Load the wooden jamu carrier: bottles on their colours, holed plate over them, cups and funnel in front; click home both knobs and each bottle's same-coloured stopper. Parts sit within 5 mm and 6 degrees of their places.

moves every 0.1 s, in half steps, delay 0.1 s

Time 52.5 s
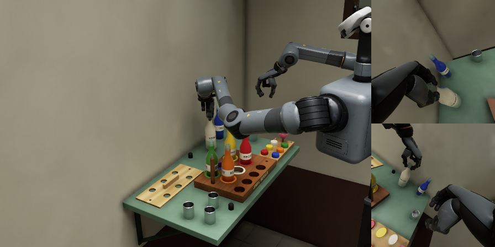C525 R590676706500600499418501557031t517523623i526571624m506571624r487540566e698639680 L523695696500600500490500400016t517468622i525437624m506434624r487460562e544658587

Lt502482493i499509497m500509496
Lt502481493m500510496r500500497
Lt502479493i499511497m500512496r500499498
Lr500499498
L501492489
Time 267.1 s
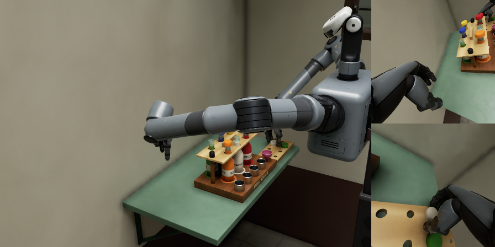C525 R600733692500600499457501590046t517516624i526578625m506578624r487540567e667621696 L476675573500600500516500401045t517484624i526422625m506423624r487460566e540608491

hold
Rt500503500i500497500m500497500
Rt500508500i499491500m500492500
R502500499t500512500i499487500m500488500
Rt500511500i499487500m500488500
Rt500510500i499494500m500495500
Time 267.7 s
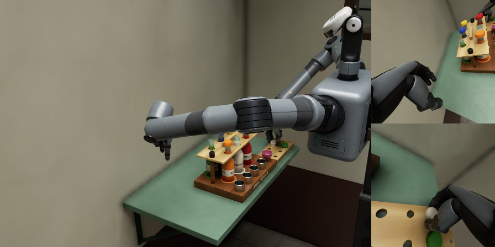C525 R600733692500600499457501590029t517523624i525569625m506569625r487540567e667621696 L476675573500600500516500401045t517484624i526422625m506423624r487460566e540608491

Rt501509497i500494498m500496498r500500499
Rt503530489i499485494m500487494r500500497
Rt506546476i498475489m500478488
Rt507550473i498472489m500476488r500500497
R500492500t508550472i498470488m500474487r500500497
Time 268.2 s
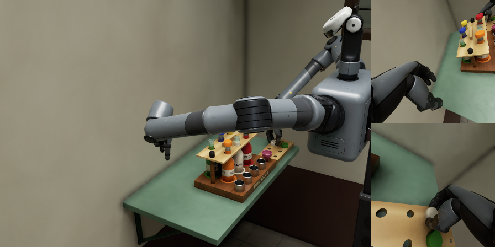C525 R600733692500600499457501590025t516526623i525567625m506568624r487540565e667621696 L476675573500600500516500401045t517484624i526422625m506423624r487460566e540608491

R500486500r500500497
R500476500m500473487r500500497
R500472500t508548473i498471488m500474487r500500497
R500476500t508546476i498472489m500475488
R500484500t507544478i498473490m500476489r500501497e503486497
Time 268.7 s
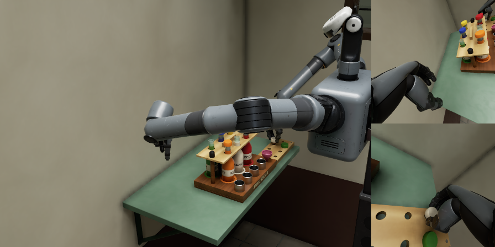C525 R600728692500600499457501590025t516526623i525567625m506568624r487540560e669618695 L476675573500600500516500401045t517484624i526422625m506423624r487460566e540608491

Rt507543479i498474490m500477489e497490499
R499498498t507542480i498475490m500478490
Rt506541481i498475491r500501499
Rt506540482i498476491
R500498500t506539482m500479491r500501499
R493492503r500501499
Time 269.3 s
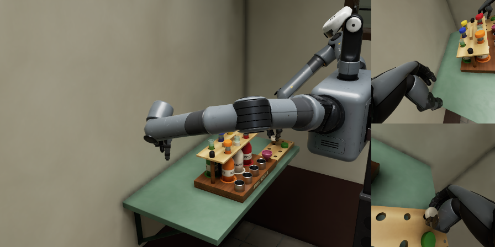C525 R600727692500600499457501590025t516526623i525567625m506568624r487542557e670617694 L476675573500600500516500401045t517484624i526422625m506423624r487460566e540608491

R483480505
R466464508t507541481m500478490
R453448512t507542480i498475490
R439434509
R430424504
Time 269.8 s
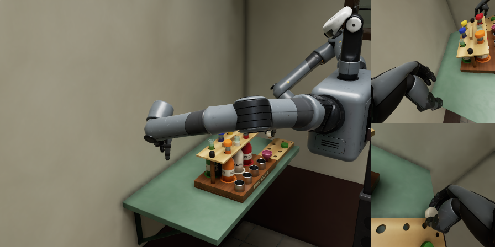C525 R593720694500600499457501590025t517526623i525567625m506568624r486543556e669614694 L476675573500600500516500401045t517484624i526422625m506423624r487460566e540608491

R429422496
R431424486
R434428474
R438432461
R443438448e447474492
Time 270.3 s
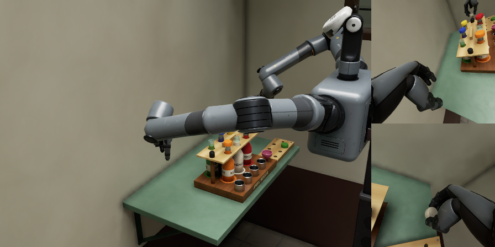C525 R575700691500600499457501590025t517526623i525567625m506568624r486543556e660609694 L476675573500600500516500401045t517484624i526422625m506423624r487460566e540608491

R447442438
R451448427
R458454418
R463460409
R469466402
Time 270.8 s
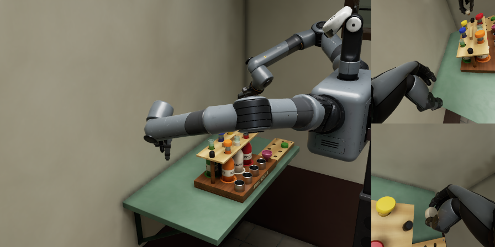C525 R561685674500600499457501590025t517526623i525567625m506568624r486543556e645603691 L476675573500600500516500401045t517484624i526422625m506423624r487460566e540608491

R471472397e425480467
R473480396
R473488396
R470498400
R469510413
